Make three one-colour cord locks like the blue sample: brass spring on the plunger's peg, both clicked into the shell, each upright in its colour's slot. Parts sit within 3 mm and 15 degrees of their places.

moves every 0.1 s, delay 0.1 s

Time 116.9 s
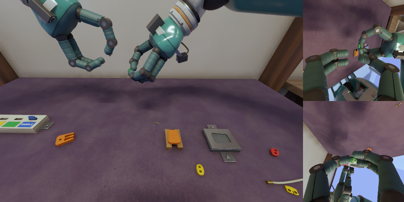C536 R487530321430571499526525407008t500485629i512506630m488515631e590492281 L475520320567574500574433499019t500519629i512482630m488482630e385466268 E500536

R501499500 L511507501
L503503500
hold
hold
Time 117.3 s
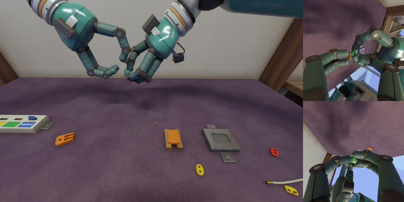C536 R486530321430571499526525407008t500485629i512506630m488514631e589492281 L481524321571571500571429501019t500519629i512482630m488482630e387471270 E500536

R500500500
hold
L501502500
L502505500
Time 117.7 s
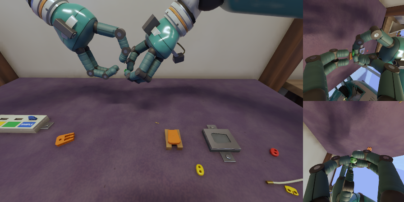C536 R486530321430571499526525407008t500485629i512506630m488514631e590492281 L481524321571571500571429501019t500519629i512482630m488482630e387471270 E500536

L506509499500500499500
L509510499
L508509500
L506506500
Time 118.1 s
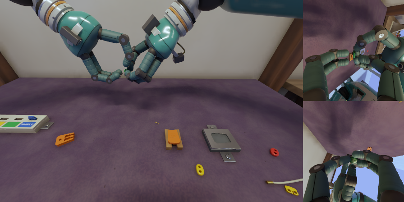C536 R486530321430571499526525407008t500485629i512506630m488514631e590492281 L483528321571570500570429501019t500519629i512482630m488482630e388473271 E500536

L503503500
hold
hold
hold
